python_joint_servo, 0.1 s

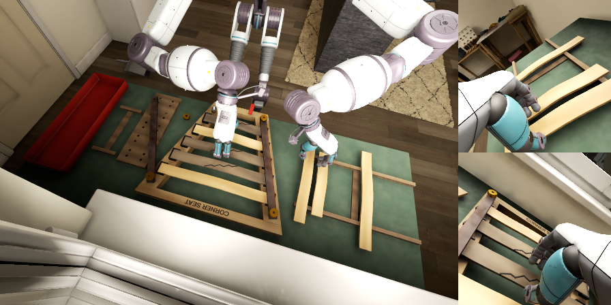R joints 85 25 -61 108 25 -96 65, 752 12 91, 0 0 -100, 100 -7 0, 41, tips 21 27 153, 34 88 155, 9 89 155. L joints 114 50 -99 105 58 -106 140, 713 334 62, 0 0 -100, -9 -100 0, 42, tips 21 -27 154, 34 -89 154, 9 -89 154. Torso joints 371. Base. Camera 1154 87 789, -47 -7 -88, -21 98 3
right.servo_j([1.487, 0.433, -1.056, 1.881, 0.438, -1.674, 1.136])
right.gripper.move(0.041)
right.move_thumb(0.021, 0.027, 0.153)
right.move_index(0.034, 0.088, 0.155)
right.move_middle(0.009, 0.089, 0.155)
left.servo_j([1.998, 0.880, -1.726, 1.840, 1.017, -1.858, 2.451])
left.gripper.move(0.042)
left.move_thumb(0.021, -0.027, 0.154)
left.move_index(0.034, -0.089, 0.154)
left.move_middle(0.009, -0.089, 0.154)
torso.move(0.371)
base.move(0.000, 0.000, 0.000)

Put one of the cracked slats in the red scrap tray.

right.servo_j([1.476, 0.434, -1.061, 1.873, 0.429, -1.659, 1.136])
right.gripper.move(0.040)
right.move_thumb(0.021, 0.028, 0.153)
right.move_middle(0.008, 0.089, 0.155)
left.servo_j([1.980, 0.869, -1.728, 1.831, 1.007, -1.848, 2.461])
left.move_thumb(0.022, -0.027, 0.154)
left.move_middle(0.009, -0.090, 0.154)
